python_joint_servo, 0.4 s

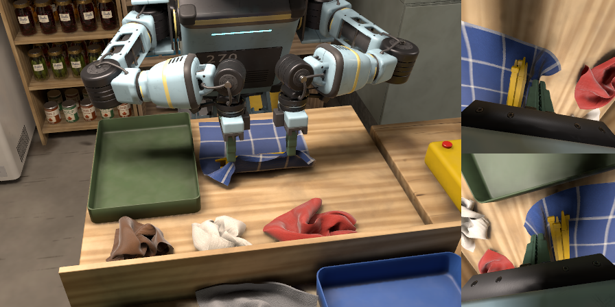R joints 115 25 -80 103 80 -98 -13, 505 -80 77, 13 -2 -99, -99 0 -13, 2. L joints 115 24 -80 102 81 -97 -14, 504 73 78, 11 0 -99, 99 0 11, 2. Torso joints 369. Base. Camera 1441 -201 832, -78 10 -62, 14 99 -1
right.servo_j([2.011, 0.438, -1.403, 1.801, 1.403, -1.707, -0.234])
right.gripper.move(0.002)
left.servo_j([2.013, 0.427, -1.402, 1.786, 1.421, -1.693, -0.237])
left.gripper.move(0.002)
torso.move(0.369)
base.move(0.000, 0.000, 0.000)

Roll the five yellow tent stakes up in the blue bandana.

right.servo_j([2.033, 0.479, -1.444, 2.016, 1.295, -1.687, -0.066])
left.servo_j([2.022, 0.476, -1.427, 2.011, 1.306, -1.682, -0.073])
left.gripper.move(0.000)
